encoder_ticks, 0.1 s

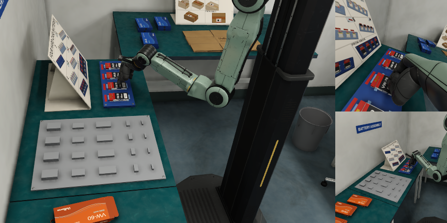R joints 38 -1 108 -19 -70 60, 464 -355 30, 35 -1 -94, -2 -100 1, 0, tips 27 53 97, 23 56 148, 8 52 90, -14 49 80. Torso joints 672. Base. Camera 628 1054 911, -23 -77 -59, -97 21 9
2486,2037,3278,1828,1254,2729,0,27,53,97,23,56,148,8,52,90,-14,49,80,672,0,0,2048

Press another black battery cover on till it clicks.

2485,2034,3258,1826,1266,2734,0,27,53,97,23,57,149,8,52,90,-14,49,80,671,0,0,2048
